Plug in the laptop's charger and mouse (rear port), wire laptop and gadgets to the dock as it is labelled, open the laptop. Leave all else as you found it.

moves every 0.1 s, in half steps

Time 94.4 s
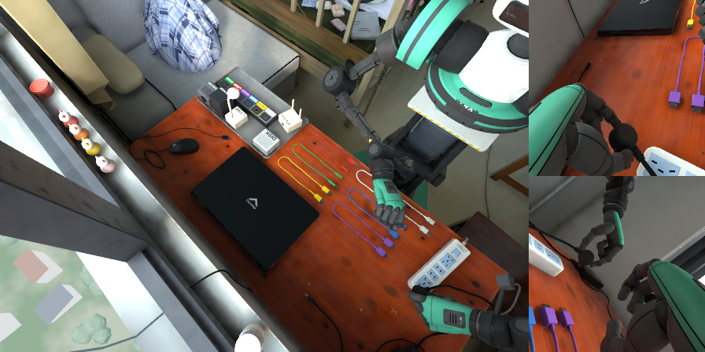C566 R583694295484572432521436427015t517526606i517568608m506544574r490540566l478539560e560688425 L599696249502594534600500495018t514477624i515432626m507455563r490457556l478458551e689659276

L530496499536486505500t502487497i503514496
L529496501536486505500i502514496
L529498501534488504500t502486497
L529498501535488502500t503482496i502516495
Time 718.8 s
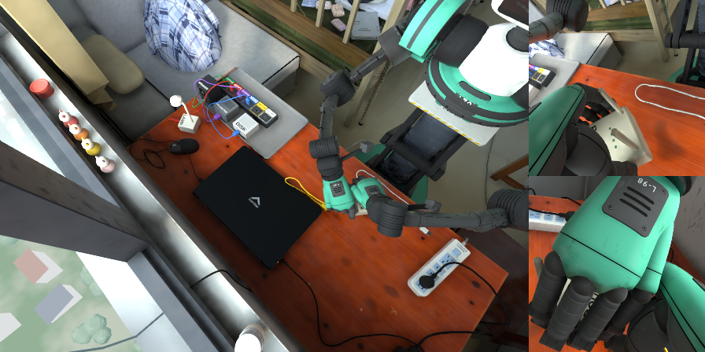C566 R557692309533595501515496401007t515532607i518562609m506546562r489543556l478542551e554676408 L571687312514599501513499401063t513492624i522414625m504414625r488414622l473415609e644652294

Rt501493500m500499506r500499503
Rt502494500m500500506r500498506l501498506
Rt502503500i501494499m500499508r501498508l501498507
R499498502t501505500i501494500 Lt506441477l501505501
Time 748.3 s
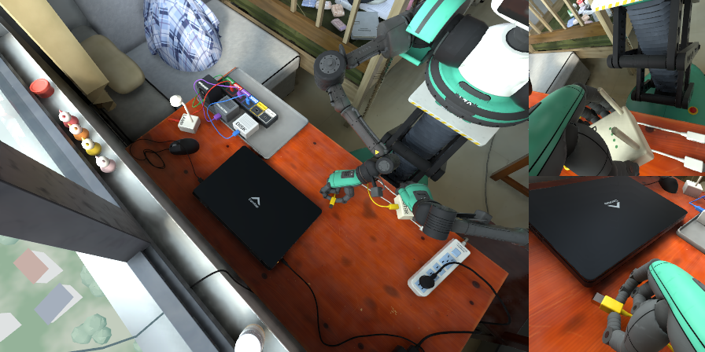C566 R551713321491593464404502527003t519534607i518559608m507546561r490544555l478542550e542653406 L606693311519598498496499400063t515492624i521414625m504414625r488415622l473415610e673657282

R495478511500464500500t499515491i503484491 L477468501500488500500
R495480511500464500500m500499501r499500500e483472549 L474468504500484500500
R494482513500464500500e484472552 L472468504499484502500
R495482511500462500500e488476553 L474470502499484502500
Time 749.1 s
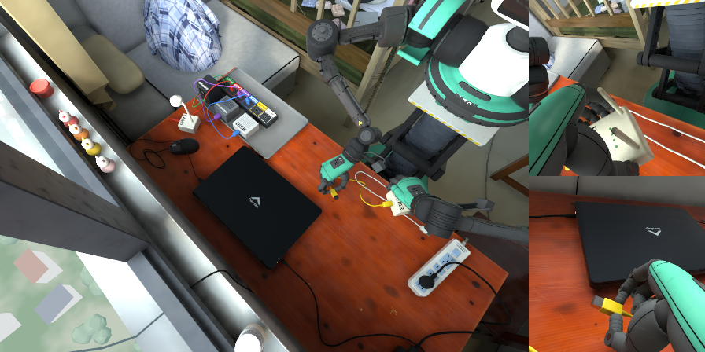C566 R549705325511593465404501474004t516534606i518559609m507545562r490543556l477542550e537643427 L597683312519598502514499401063t515492624i521414625m504414625r488415622l473415610e667653282

R495482511500464500500 L491488501501494503500
R495482511501464498500 L496492501
R495484511501464498500 L500496500500498500500
R495484509500464500500t503516491i504482488l501500500 L500498500
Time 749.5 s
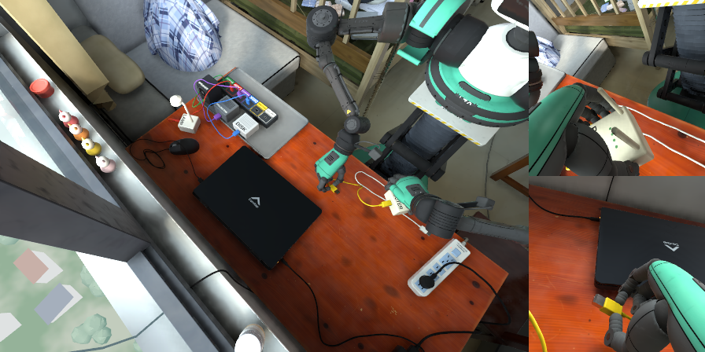C566 R548702328520593469414502449004t517534606i518559609m507545562r490543556l477542550e537640437 L596681312518598503517499401063t515492624i521414625m504414625r488415622l473415610e667653282

R495484509500464500500t503515492i504484489
R493484510500464500500
R493484510498462499500 Ll500503501
R495482511498462499500e504480520
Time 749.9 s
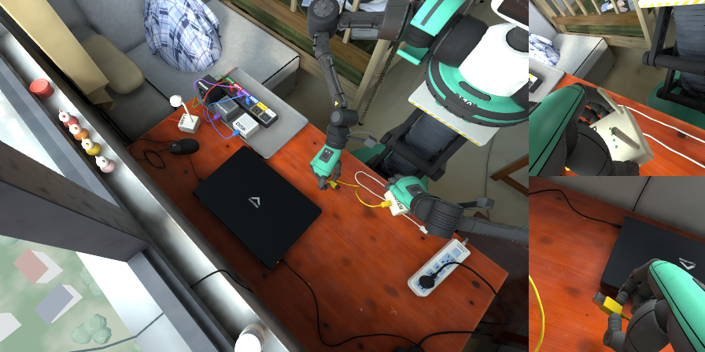C566 R547699330528593475430502428004t518533607i518559609m507545562r490543556l478542550e538637443 L595681312519598503517499402063t515492624i521414625m504414625r488415622l473415610e667653282

R495482509500464500500
R495482509500464500500
R497488510502468501500 Ll502502500
R498488508500474500500
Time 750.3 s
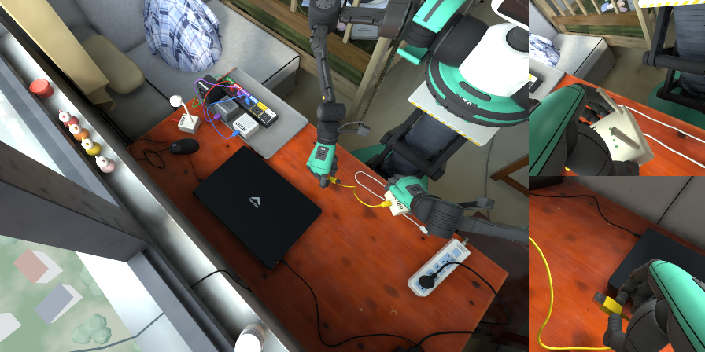C566 R546695332533593483450502413004t518533607i518559609m507545562r490543556l478542550e539634445 L595681312519598503517499401063t516492624i521414625m504414625r488415622l473416610e667653282

R499492504500484500500
hold
hold
hold
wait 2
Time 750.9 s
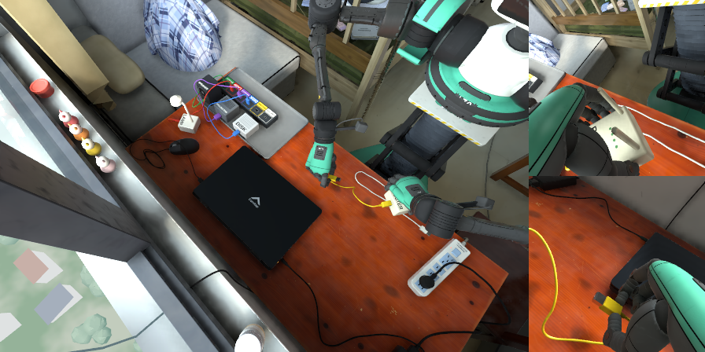C566 R546695332534593486457502410004t518533607i518559609m507545562r490543556l478542550e539634445 L595681312519598503517499401063t516492624i521414625m504414625r488415622l473415610e667653282

hold
R501500503
hold
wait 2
Le502484494
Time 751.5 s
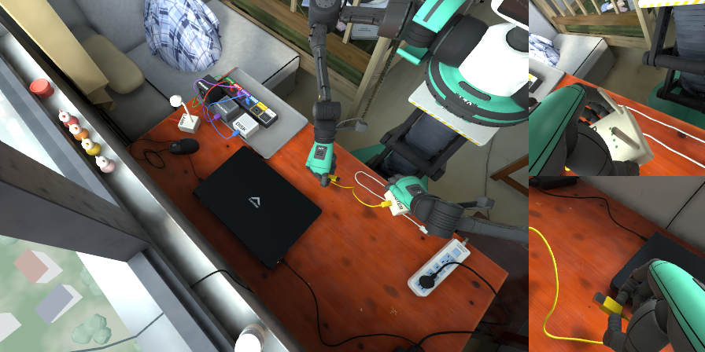C566 R546695333534593486457502410004t518533607i518559609m507545562r490543556l478542550e539634446 L595681312519598503517499401063t516492624i521414625m504414625r488415622l473415610e667653282

Le506460487
Le509442484
L500498500e509436486
Le505434489
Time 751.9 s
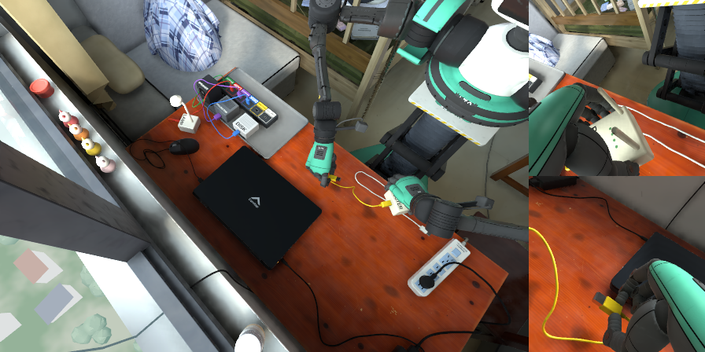C566 R546695333534593486457502410004t518533607i518559609m507545562r490543556l478542550e539634446 L595681312519598503517499401063t516492624i521414625m504414625r488415622l473415610e668642279

L500498500499500502500e502436492
Le501436496
Le500436500
L500496500500500500500e496436505
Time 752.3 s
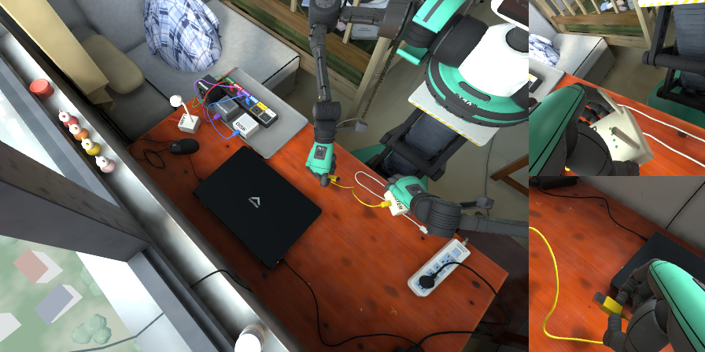C566 R546695333534593486457502410004t518533607i518559609m507545562r490543556l478542550e539634446 L595682312518598503517499401063t516492624i521414625m504414625r488415622l473415610e669629279

Le493438508
Le490440512
Le489440515
Rt501515492i504484488 Ll500502500e488442517
